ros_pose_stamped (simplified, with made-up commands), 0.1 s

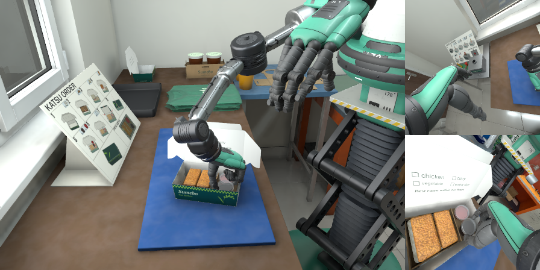R 485 -105 62, 0 -1 -100, -100 6 -1, 27, tips 15 18 124, 15 75 125, 6 43 71, -9 41 63, -21 39 57. L 501 124 398, 0 0 -100, -100 0 0, 96, tips 15 12 123, 21 -106 124, 4 -106 125, -13 -107 122, -28 -104 102. Base. Camera 861 429 568, -44 -76 -48, -86 51 -3
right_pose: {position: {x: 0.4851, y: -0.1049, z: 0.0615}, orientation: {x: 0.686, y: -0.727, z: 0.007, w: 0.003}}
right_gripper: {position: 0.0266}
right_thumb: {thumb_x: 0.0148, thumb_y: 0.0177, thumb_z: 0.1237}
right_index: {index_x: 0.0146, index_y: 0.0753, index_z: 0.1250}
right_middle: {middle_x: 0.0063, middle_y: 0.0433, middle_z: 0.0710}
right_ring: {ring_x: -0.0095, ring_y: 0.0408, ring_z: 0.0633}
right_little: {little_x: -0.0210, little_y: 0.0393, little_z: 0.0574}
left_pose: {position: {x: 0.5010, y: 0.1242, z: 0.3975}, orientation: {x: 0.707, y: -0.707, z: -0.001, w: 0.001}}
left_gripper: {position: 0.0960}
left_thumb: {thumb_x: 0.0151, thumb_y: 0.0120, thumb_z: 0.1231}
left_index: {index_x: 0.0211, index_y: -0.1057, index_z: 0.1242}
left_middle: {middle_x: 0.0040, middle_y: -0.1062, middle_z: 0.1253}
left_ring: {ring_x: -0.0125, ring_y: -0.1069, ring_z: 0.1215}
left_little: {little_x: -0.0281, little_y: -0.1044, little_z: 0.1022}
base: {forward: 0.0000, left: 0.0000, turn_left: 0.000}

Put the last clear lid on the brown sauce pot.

right_pose: {position: {x: 0.4851, y: -0.1049, z: 0.0612}, orientation: {x: 0.686, y: -0.727, z: 0.007, w: 0.003}}
right_gripper: {position: 0.0234}
right_thumb: {thumb_x: 0.0148, thumb_y: 0.0192, thumb_z: 0.1237}
right_index: {index_x: 0.0148, index_y: 0.0729, index_z: 0.1252}
right_middle: {middle_x: 0.0063, middle_y: 0.0433, middle_z: 0.0704}
right_ring: {ring_x: -0.0095, ring_y: 0.0408, ring_z: 0.0622}
right_little: {little_x: -0.0209, little_y: 0.0393, little_z: 0.0568}
left_pose: {position: {x: 0.5008, y: 0.1239, z: 0.3976}, orientation: {x: 0.707, y: -0.707, z: -0.001, w: 0.001}}
